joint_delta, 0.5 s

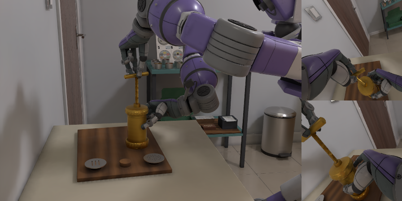R joints 126 3 -118 110 -164 92 14, 547 123 84, 63 64 -44, 71 -71 0, 35, tips 16 11 125, 16 78 125, 6 45 63, -10 42 56. L joints 140 52 -86 103 97 -66 13, 550 130 242, 0 -4 -100, -76 65 -2, 7, tips 16 -35 124, 24 -57 126, 6 -57 125, -10 -43 55. Torso joints 309. Camera 322 1101 438, 18 -95 -27, -98 -19 0

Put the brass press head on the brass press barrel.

R498499499497501498500485t501529495i503471492m500500500r500500501 L482498518474546498405502t500501500i500498500m500498500r500500500
